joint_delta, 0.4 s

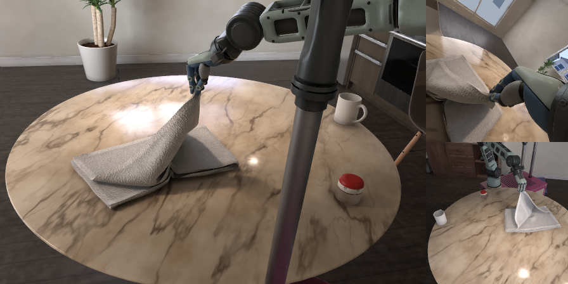R joints -26 26 65 95 -38 32 19, 426 594 980, 1 11 -99, 9 99 11, 0, tips 14 35 104, 18 44 106, 4 42 106, -10 38 102, -23 40 92. Camera -310 122 1337, 75 43 -50, 52 -85 5

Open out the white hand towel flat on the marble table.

R669423567537571497483501t503534479i498478489m501489493r500501500l500501500
